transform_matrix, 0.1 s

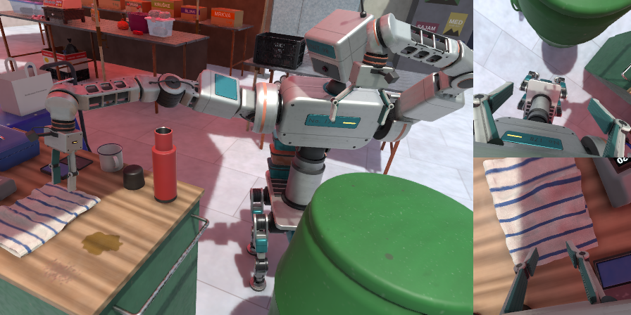R 462 -930 901, 18 -10 -98, -48 -88 0, 60. L 419 -19 1158, 0 0 -100, 0 -100 0, 144. Camera 1295 -451 1510, -86 7 -50, 3 100 9
right matrix: 0.858 -0.482 0.180 0.462 -0.472 -0.876 -0.095 -0.930 0.204 -0.003 -0.979 0.901; gripper: 0.060
left matrix: 1.000 0.002 0.004 0.419 0.002 -1.000 0.000 -0.019 0.004 0.000 -1.000 1.158; gripper: 0.144

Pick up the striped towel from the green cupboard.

right matrix: 0.865 -0.467 0.187 0.463 -0.455 -0.884 -0.103 -0.934 0.213 0.004 -0.977 0.874
left matrix: 1.000 0.002 0.003 0.419 0.002 -1.000 0.000 -0.019 0.003 0.000 -1.000 1.158
